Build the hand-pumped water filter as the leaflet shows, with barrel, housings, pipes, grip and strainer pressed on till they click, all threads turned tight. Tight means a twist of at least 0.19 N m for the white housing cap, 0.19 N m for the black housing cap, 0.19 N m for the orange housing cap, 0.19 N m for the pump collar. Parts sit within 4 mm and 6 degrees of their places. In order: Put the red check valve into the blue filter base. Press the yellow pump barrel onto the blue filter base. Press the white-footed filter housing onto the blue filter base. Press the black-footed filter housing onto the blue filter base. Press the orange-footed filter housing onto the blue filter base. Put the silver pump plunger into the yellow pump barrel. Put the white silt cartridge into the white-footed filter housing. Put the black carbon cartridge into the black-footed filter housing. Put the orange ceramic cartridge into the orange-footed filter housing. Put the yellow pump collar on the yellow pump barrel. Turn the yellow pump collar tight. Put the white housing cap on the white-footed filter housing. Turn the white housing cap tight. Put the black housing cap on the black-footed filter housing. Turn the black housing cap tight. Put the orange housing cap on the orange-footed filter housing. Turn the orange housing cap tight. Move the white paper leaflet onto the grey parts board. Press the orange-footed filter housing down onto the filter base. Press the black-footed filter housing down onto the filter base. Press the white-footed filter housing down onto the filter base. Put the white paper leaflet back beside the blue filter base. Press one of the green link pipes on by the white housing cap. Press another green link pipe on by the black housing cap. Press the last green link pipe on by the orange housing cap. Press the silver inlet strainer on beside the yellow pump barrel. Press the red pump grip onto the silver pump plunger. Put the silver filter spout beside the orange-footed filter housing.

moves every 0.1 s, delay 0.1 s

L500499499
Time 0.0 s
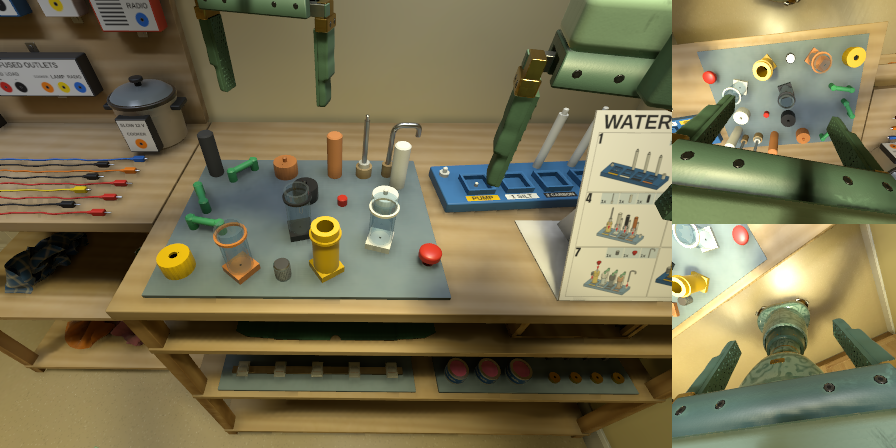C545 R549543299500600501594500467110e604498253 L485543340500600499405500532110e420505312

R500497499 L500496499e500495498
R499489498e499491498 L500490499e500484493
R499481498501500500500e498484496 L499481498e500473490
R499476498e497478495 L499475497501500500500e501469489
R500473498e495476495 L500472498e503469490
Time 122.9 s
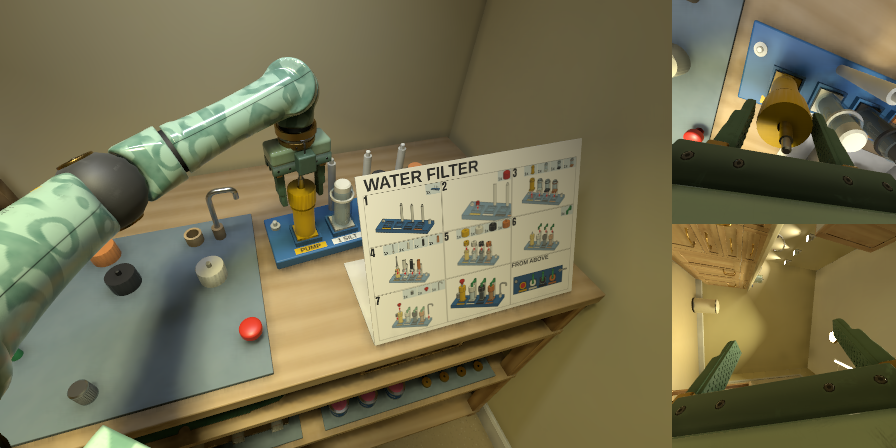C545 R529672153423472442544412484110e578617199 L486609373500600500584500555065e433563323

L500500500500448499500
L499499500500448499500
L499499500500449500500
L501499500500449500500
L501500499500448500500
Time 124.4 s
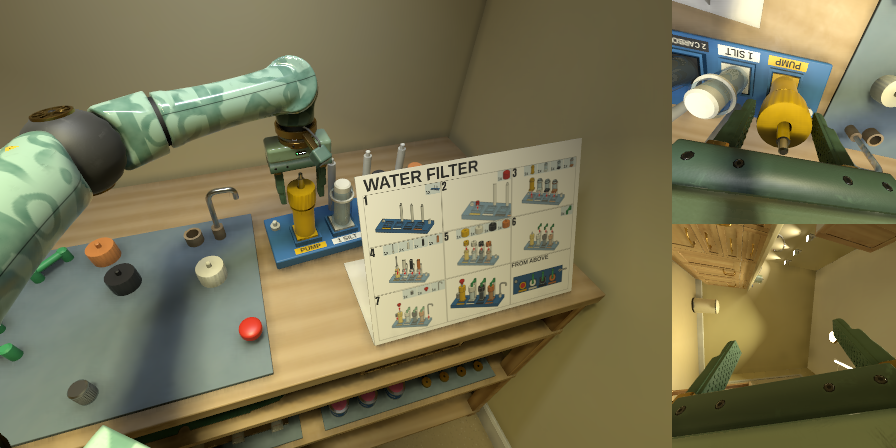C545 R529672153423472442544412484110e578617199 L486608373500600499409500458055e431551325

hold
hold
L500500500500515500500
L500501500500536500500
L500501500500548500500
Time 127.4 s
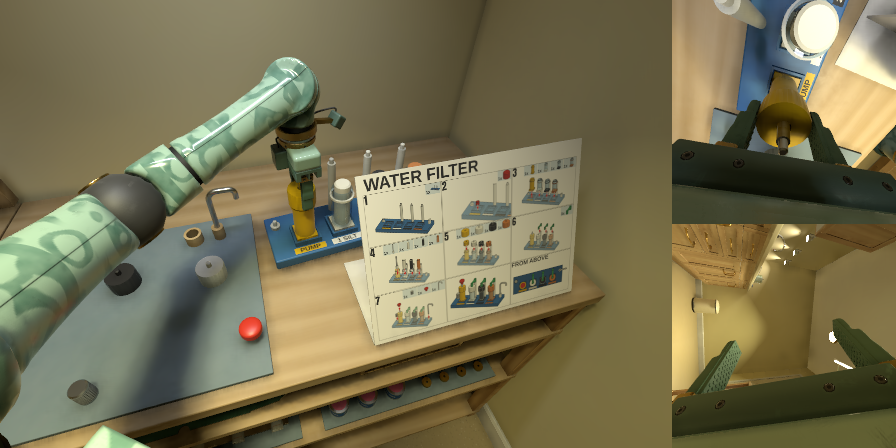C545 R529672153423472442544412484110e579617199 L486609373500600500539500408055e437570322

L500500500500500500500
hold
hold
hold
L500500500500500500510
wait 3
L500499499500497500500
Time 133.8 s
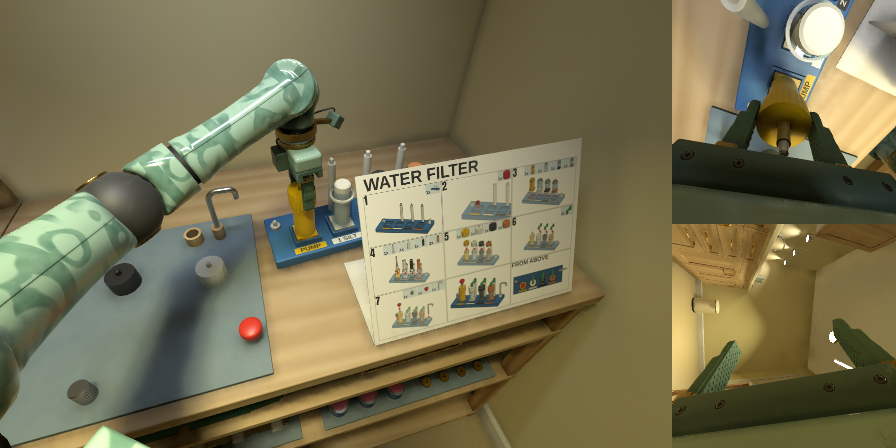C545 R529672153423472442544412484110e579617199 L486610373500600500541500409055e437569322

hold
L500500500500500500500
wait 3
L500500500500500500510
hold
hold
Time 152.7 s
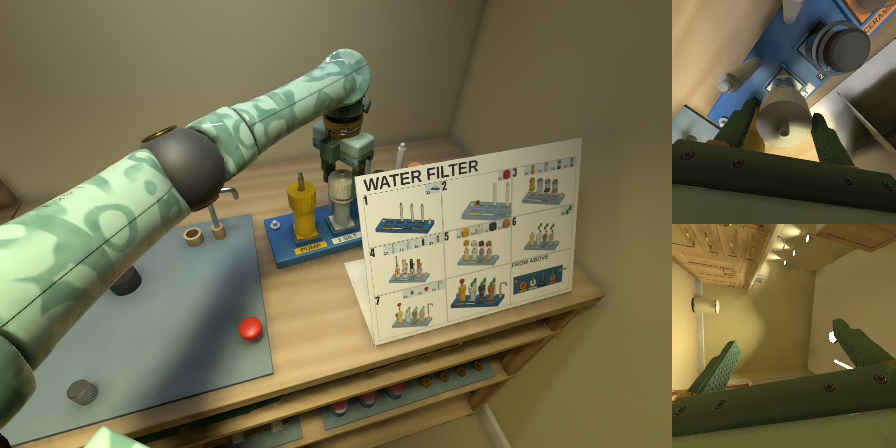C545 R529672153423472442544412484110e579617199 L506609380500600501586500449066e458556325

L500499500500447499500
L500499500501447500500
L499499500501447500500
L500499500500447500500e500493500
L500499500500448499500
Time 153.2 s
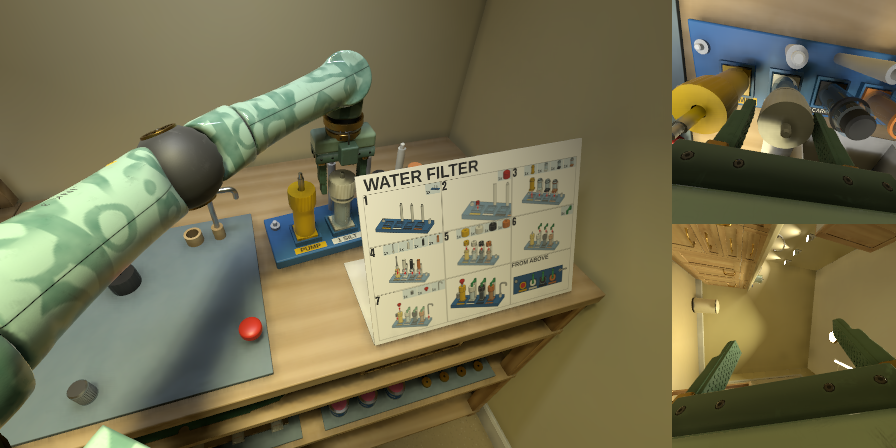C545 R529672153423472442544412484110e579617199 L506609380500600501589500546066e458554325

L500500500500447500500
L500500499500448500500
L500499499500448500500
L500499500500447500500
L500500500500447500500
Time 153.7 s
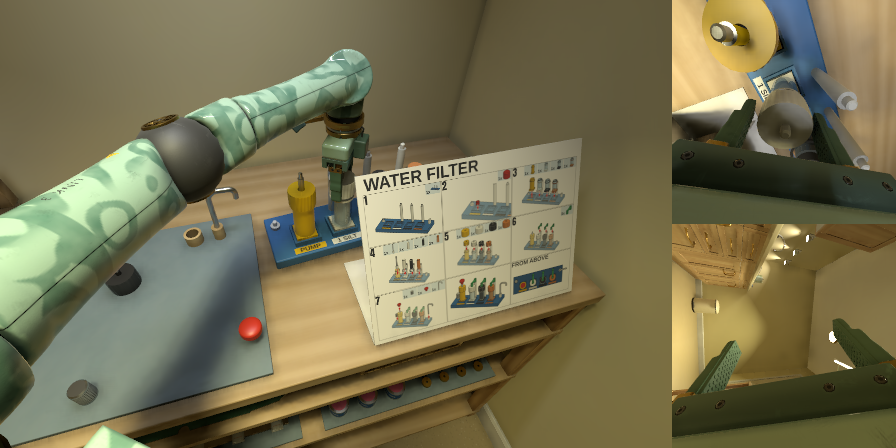C545 R529672153423472442544412484110e579617199 L506608380499600500518500598066e459553325

L500500499501447500500
L500499499501448500500e498494501
L500499500500448499500
L500499500500447499500
L500500499500447500500
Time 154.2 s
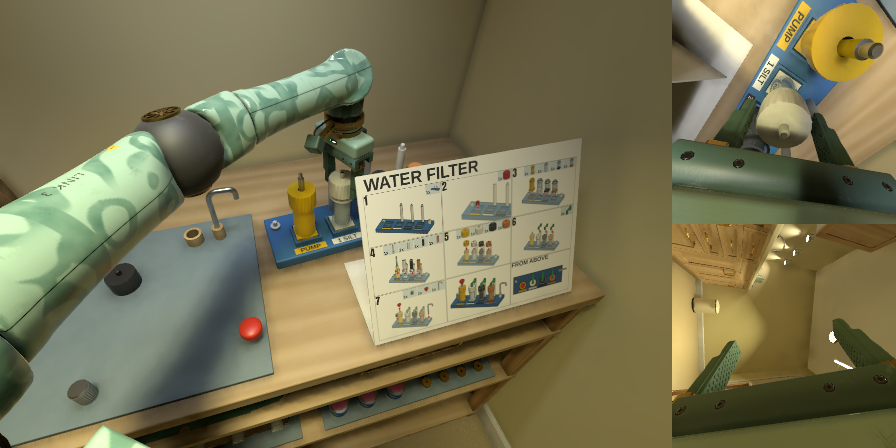C545 R529672153423472442544412484110e578617199 L506609380500600499420500560066e459551325

L500499500500447500500
L500499500501447499500
L500499500501448499500
L500499500500448499500e498494501
L501500500500447500500
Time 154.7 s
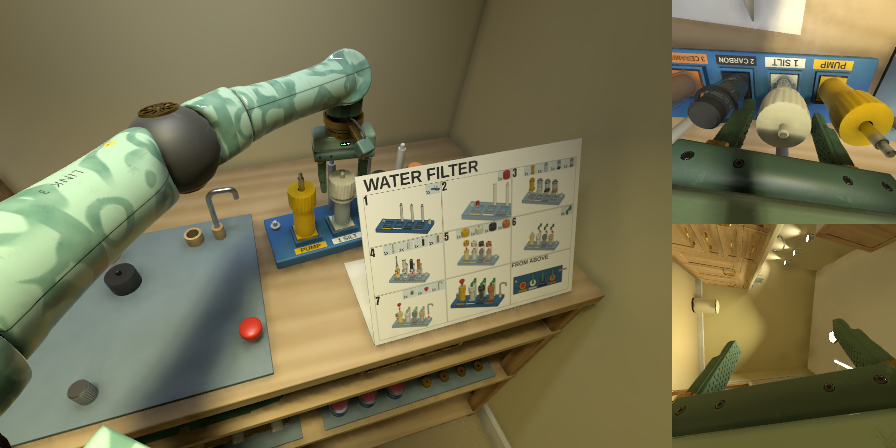C545 R529672153423472442544412484110e578617199 L506608380501600500404501473066e458550325

L501500500500447500500
L500499499500449499487
L499499500500464499500
L500500500500485500500
hold
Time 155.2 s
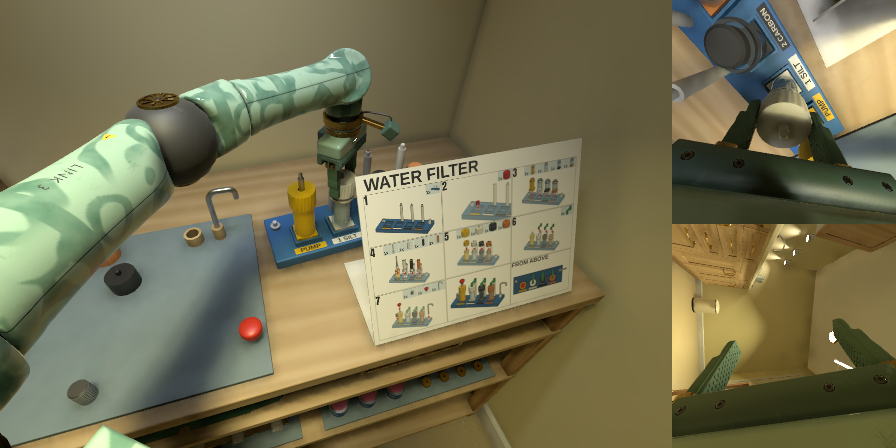C545 R529672153423472442544412484110e579617199 L506608380501600500455500411055e458548326

hold
L500500500500516500500
L500501500500538500500
L500502499500550500500
L500502500501553500500
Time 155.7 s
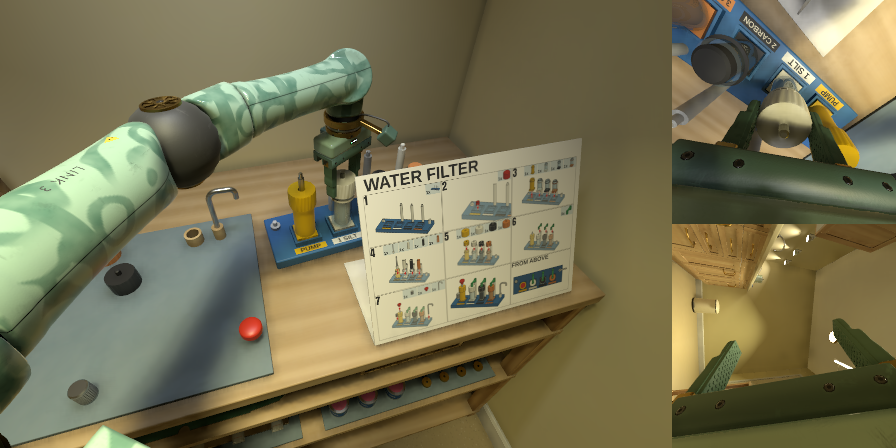C545 R529672153423472442544412484110e579617199 L506608380501600500419500441055e458549326

L500502500500553500500e498502499
L500502500500553500500
L501502500500553500500
L501502500500553500500
L501502500500553500500
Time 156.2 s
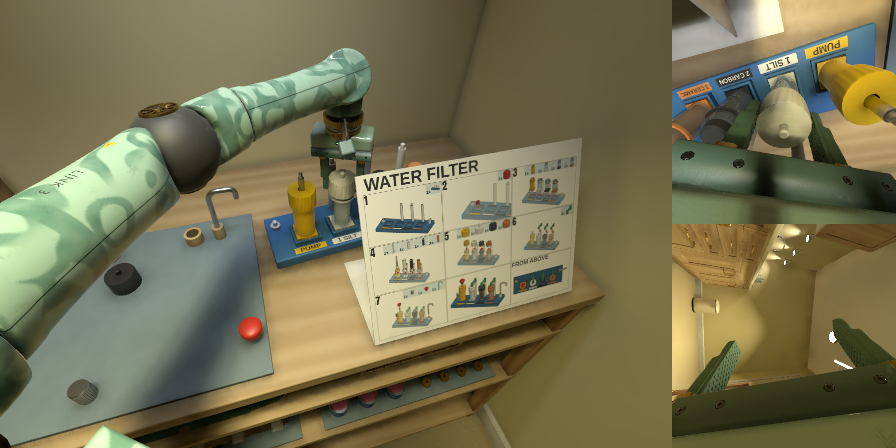C545 R529672153423472442544412484110e579617199 L506608380501600500404501527055e458550326

L501502500501554500500
L500502499501554500500
L500502500500553500500
L500502500500553500500e501501500
L500502500500553500500
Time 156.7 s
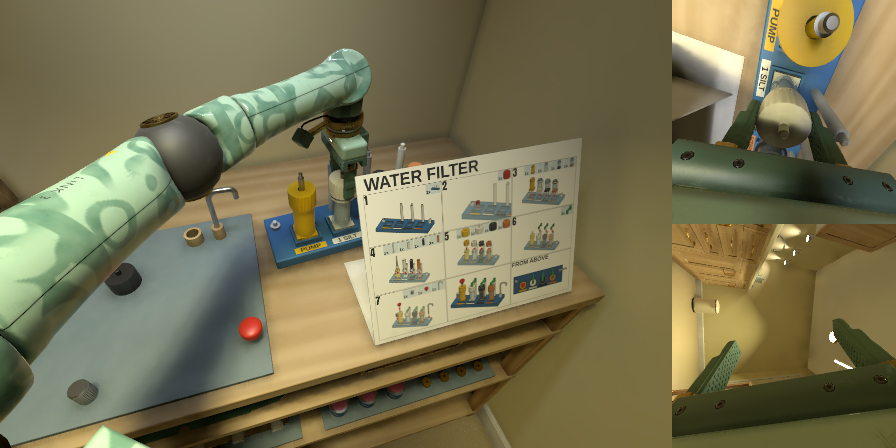C545 R529672153423472442544412484110e579617199 L506609380501600500482500598055e458553325

L500502500500553500500
L501502500500553500500
L501502500501553500500
L501502500501554500500
L500502500500553500500
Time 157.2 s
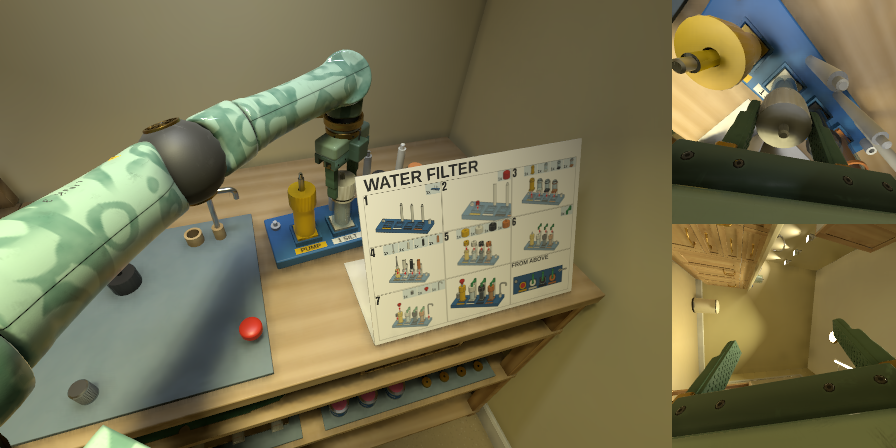C545 R529672153423472442544412484110e578617199 L506609380501600500574500567055e459554325

L501502500500553500500
L501502500501553500500
L501502500501553499500e497502501
L501502500500553499500
L501502500500553500500
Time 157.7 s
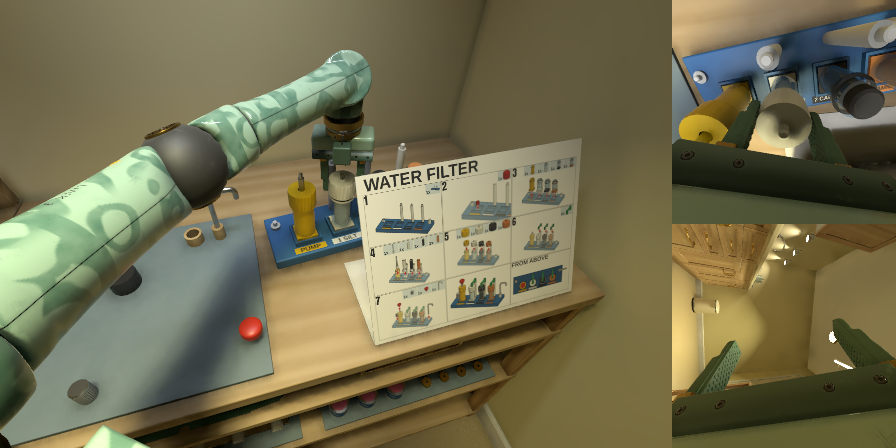C545 R529672153423472442544412484110e579617199 L506609380501600500599499483055e459555325

L501502499500553500500
L500502499500552499500
L500502500500538499500
hold
L500502499500503500500
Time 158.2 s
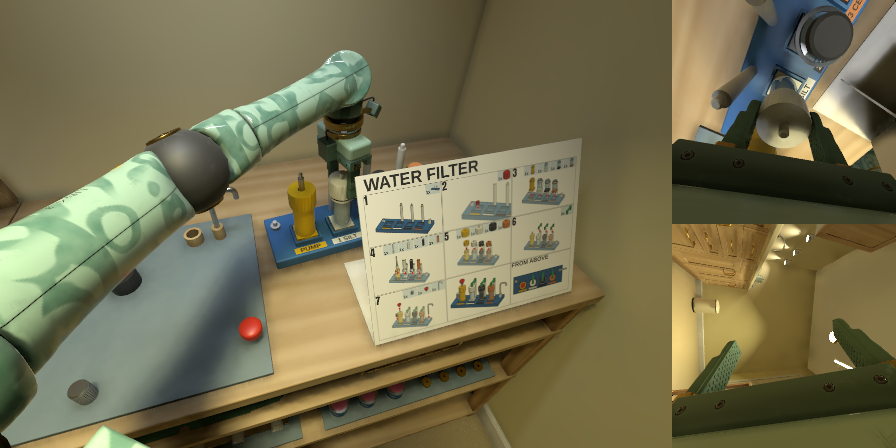C545 R529672153423472442544412484110e579617199 L506609380501600500554500416055e460557324

hold
hold
L500500500500500500500
hold
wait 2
L500500500500500500510
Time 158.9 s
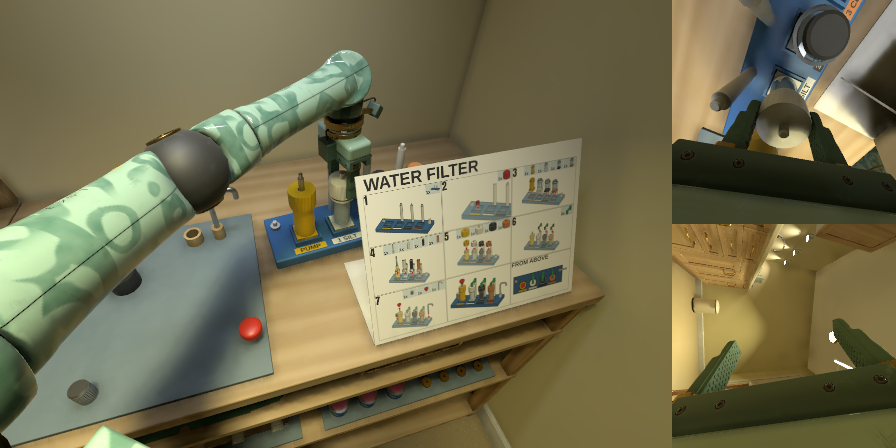C545 R529672153423472442544412484110e579617199 L506609380501600500553500415055e460557324

hold
hold
hold
L499499499500496500500
L499500499500477500500
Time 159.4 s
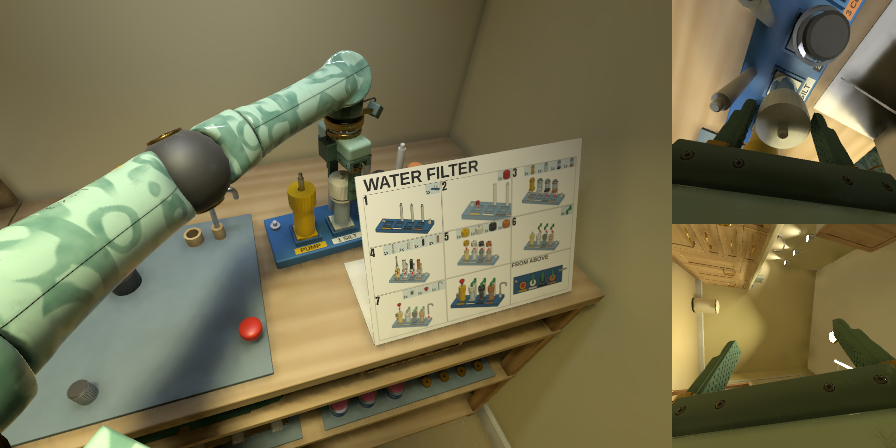C545 R529672153423472442544412484110e579617199 L506609380501600500554500416065e460557324

L500501500500458499500
L501501500500449499500
L500500500500447500500
L500499500501447500500
L500499499501448500500
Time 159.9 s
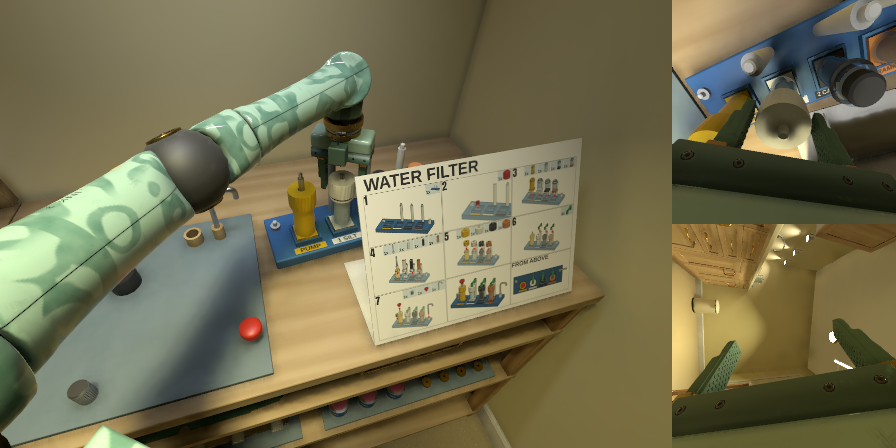C545 R529672153423472442544412484110e579617199 L506609380501600501600499494065e459556324

L500500499500448500500
L500500500500447500500e500494500
L500499500500447500500
L499498500500447500500
L500499499500448500500
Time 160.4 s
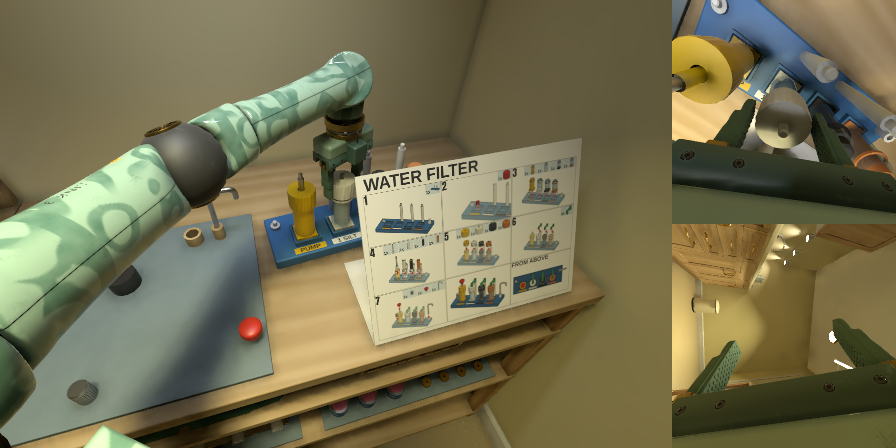C545 R529672153423472442544412484110e579617199 L506609380500600500567500575065e459555325

L500500499500447500500
L500500499501447500500
L500499500501448500500
L499499500500448499500
L500499499500447499500e499494502
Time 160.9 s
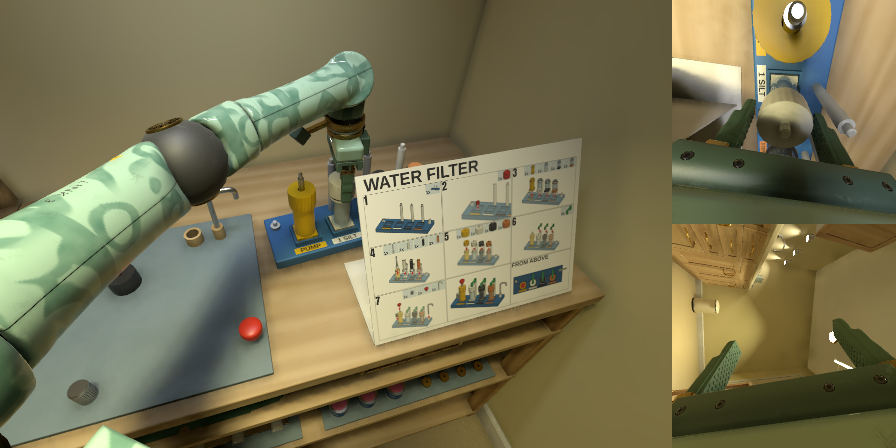C545 R529672153423472442544412484110e579617199 L506609380500600500462500593065e460554325

L500499499500448500500
L500499500500448500500
L500500500500447500500
L500500500500447499500
L500499499501448499500
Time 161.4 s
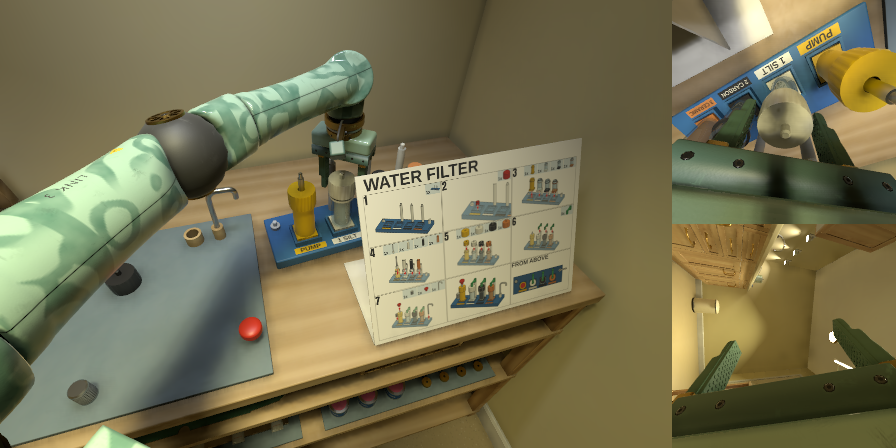C545 R529672153423472442544412484110e579617199 L506609380500600499404500527065e460552325

L499499499501447500500
L499499500500447500500
L500500500500447499500e499494502
L501500500500448499500
L500499500500452500487
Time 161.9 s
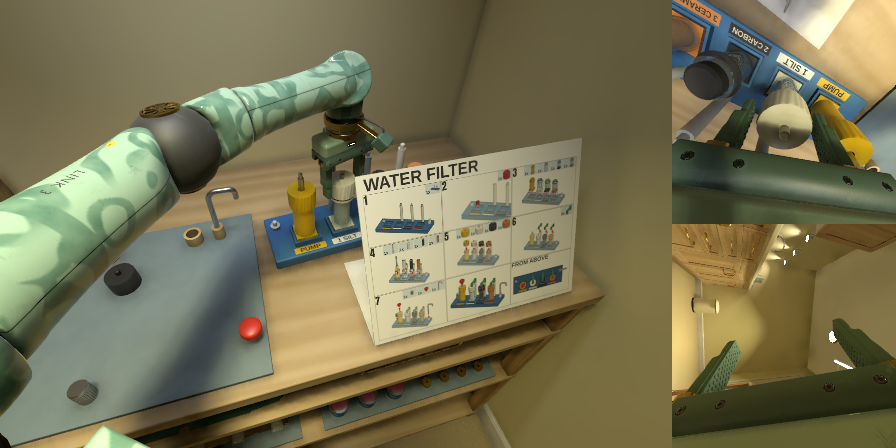C545 R529672153423472442544412485110e579617199 L506609380501600500426500433065e458550325

L500499499500470500500
L500499499501490500500
hold
L500500500500504500500
L500500500500523500500
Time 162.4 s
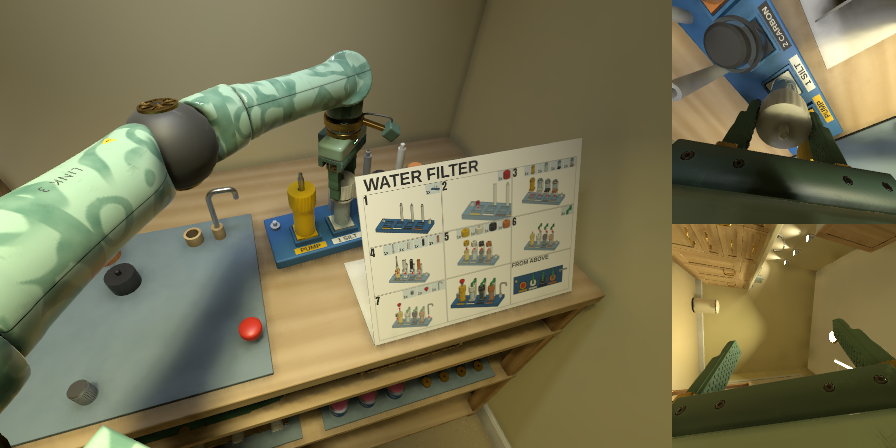C545 R529672153423472442544412484110e579617199 L506609380501600500453500412055e458549326

L500501500500542500500
L500501500500551500500
L500501500500553500500
L500501500500553500500
L500501500501552500500
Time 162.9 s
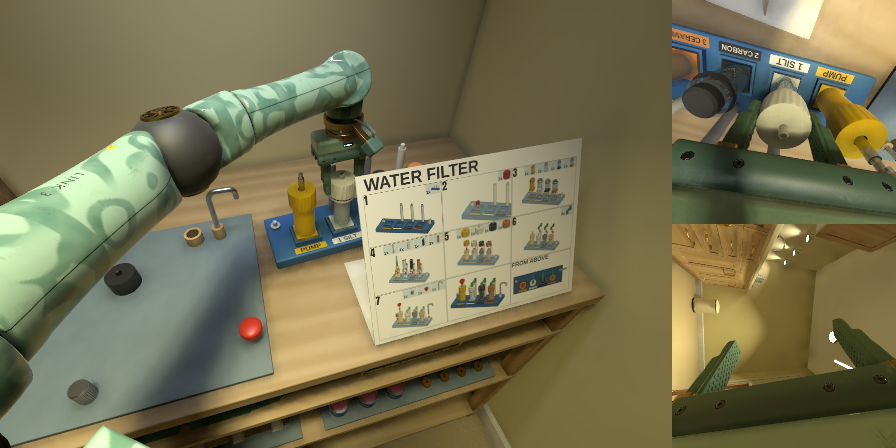C545 R529672153423472442544412484110e579617199 L506609380500600499404500474055e458551325

L501501500501553500500
L501501500500553500500e501501500
L501502500500553500500
L501502500500553500500
L501502500500553500500
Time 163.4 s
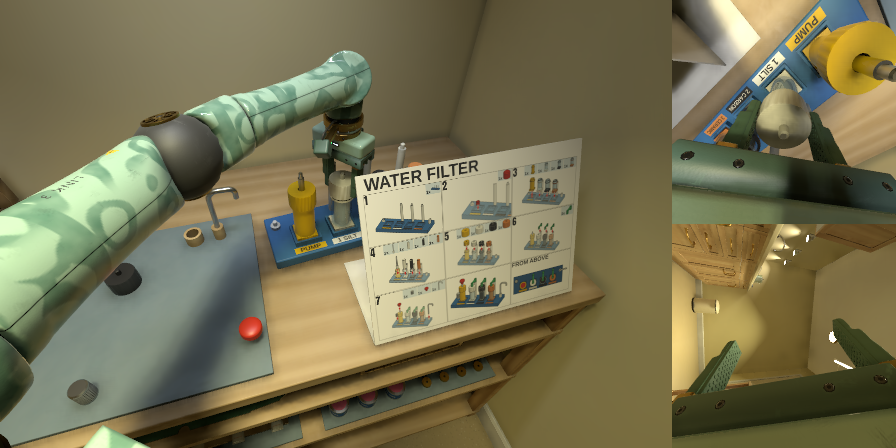C545 R529672153423472442544412484110e579617199 L506609380500600500427500568055e458552325

L501502500500553499500
L501502500500552499500
L501502499500552500500
L501502499500553500500
L501502500500553500500e500501499
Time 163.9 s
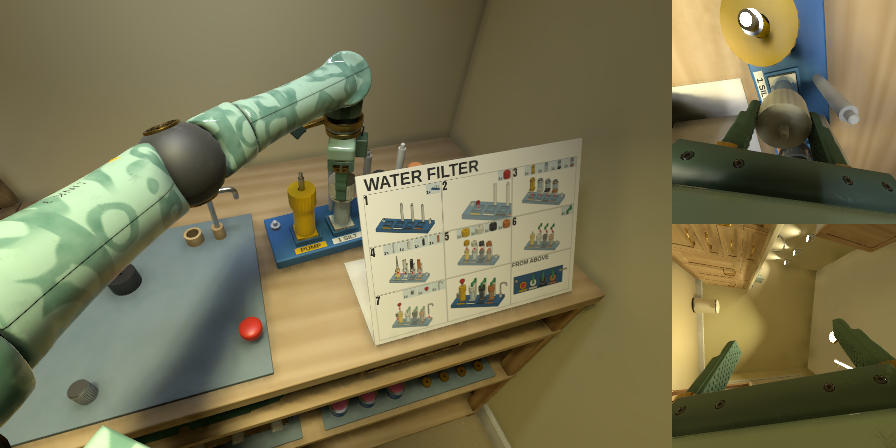C545 R529672153423472442544412484110e579617199 L506609380500600500518500598055e459554325

L501502500500553500500
L501502500500553500500
L501502499500553500500
L501502499500553500500
L501502500500553499500
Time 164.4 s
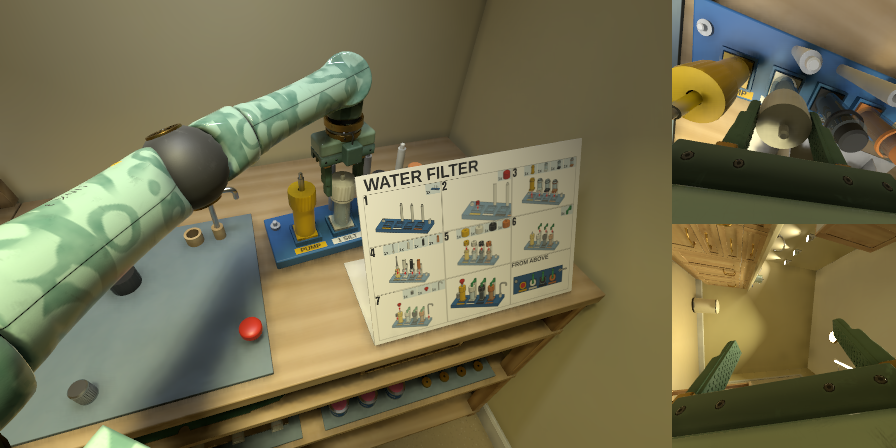C545 R529672153423472442544412484110e579617199 L506609380500600500593500536055e460556324

L501502500500553499500
L501502499500552500500
L501502499500553500500
L500502499500553499500e497500501
L500502500500549499500
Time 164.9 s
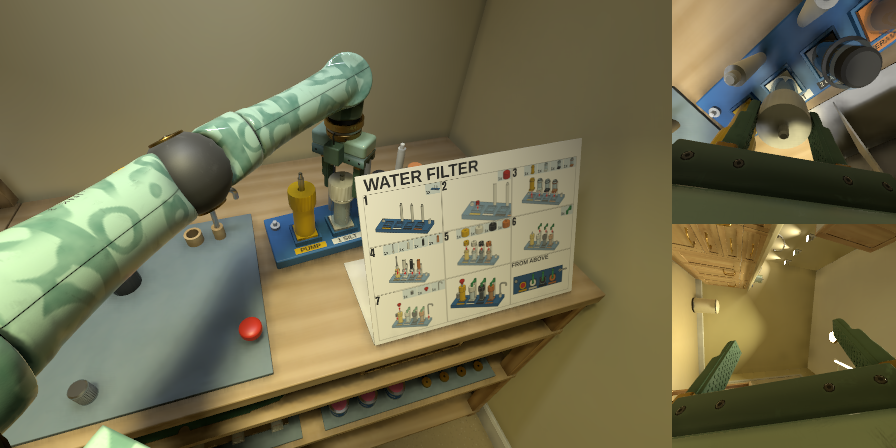C545 R529672153423472442544412484110e579617199 L506610380500600500580500440055e460557324

L500502500500530499500
L500502499500510500500
hold
L500501500
hold
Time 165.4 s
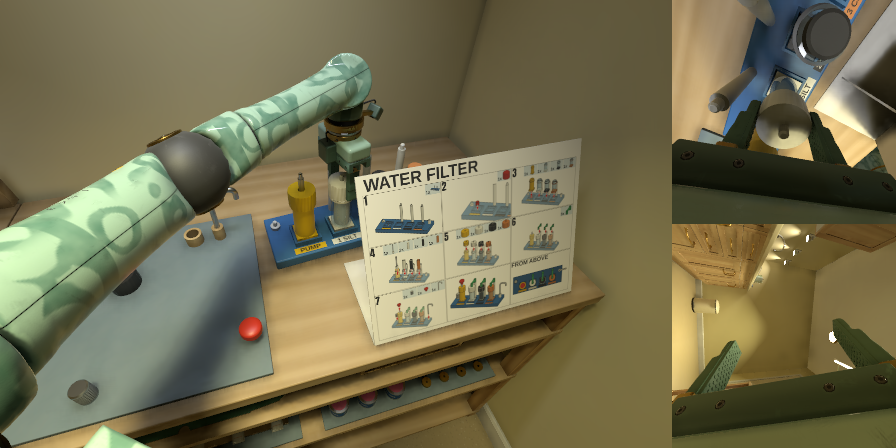C545 R529672153423472442544412484110e578617199 L506610380500600500552500415055e460557324

hold
L500501499500499499510
hold
L500501500
L500500500500500500500
